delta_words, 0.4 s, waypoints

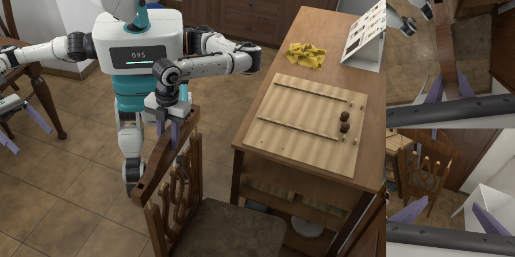R -557 845 761, 68 53 -50, -42 -27 -87, 128. L -101 822 711, -5 99 -12, 91 0 -42, 34. Base. Camera 1880, -2 73 69, 100 3 0

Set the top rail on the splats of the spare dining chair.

R up 1 tipaway 0 L left 2 down 14 near 2 tipaway 0 close 34 B500500500
